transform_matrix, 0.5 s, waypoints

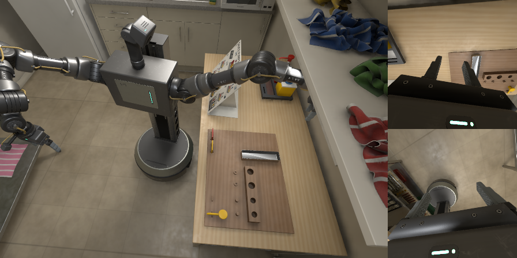R 511 -299 154, 0 0 -100, 0 -100 0, 110. L 59 856 243, 0 0 -100, 99 -10 0, 50. Base. Camera 738 455 949, -53 -12 -84, -26 97 2
right matrix: 1.000 -0.001 -0.001 0.511 -0.001 -1.000 0.000 -0.299 -0.001 0.000 -1.000 0.154; gripper: 0.110
left matrix: 0.105 0.995 0.000 0.059 0.995 -0.105 -0.001 0.856 -0.001 0.000 -1.000 0.243; gripper: 0.050
base: 0.000 0.000 0.000

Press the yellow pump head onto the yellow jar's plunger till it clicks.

right matrix: 1.000 -0.001 -0.001 0.512 -0.001 -1.000 0.000 -0.299 -0.001 0.000 -1.000 0.154
left matrix: 0.075 0.997 0.000 0.112 0.997 -0.075 -0.001 0.845 -0.001 0.000 -1.000 0.241; gripper: 0.058
base: 0.000 0.000 0.001
